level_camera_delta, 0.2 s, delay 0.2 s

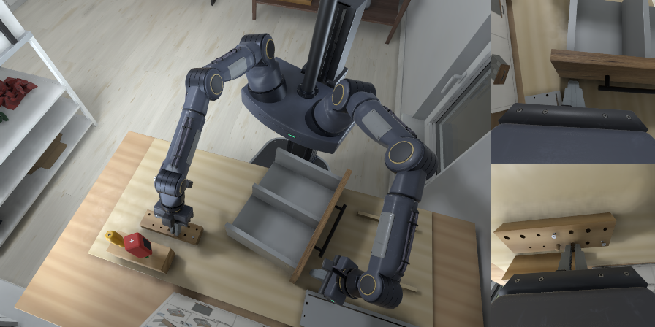R -246 927 290, -11 94 -32, 95 1 -31, 6. L 187 875 145, -44 85 29, 54 -1 84, 0. Base. Camera 988, -1 86 51, 100 2 0

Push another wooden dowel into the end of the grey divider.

R511462511499504487494 L558473576507500511500 B500500500
